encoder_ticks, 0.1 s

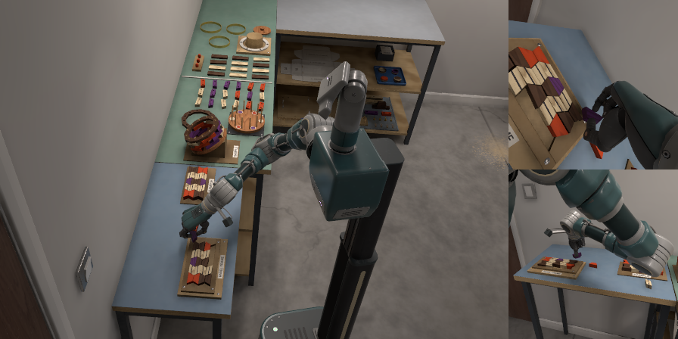R joints 18 42 -43 119 13 -74 39, 474 -141 61, 3 -14 -99, 98 18 1, 7, tips 18 31 107, 18 60 109, 6 45 63, -10 43 56, -22 42 51. Torso joints 826. Base. Camera 570 1023 1433, -18 -72 -67, -98 20 5
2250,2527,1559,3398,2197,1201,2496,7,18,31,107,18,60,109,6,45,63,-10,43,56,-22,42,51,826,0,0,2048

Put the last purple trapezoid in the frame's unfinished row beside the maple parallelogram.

2233,2400,1517,3415,2047,1037,2608,0,18,37,104,19,53,105,6,44,63,-11,43,55,-21,41,51,826,0,0,2048
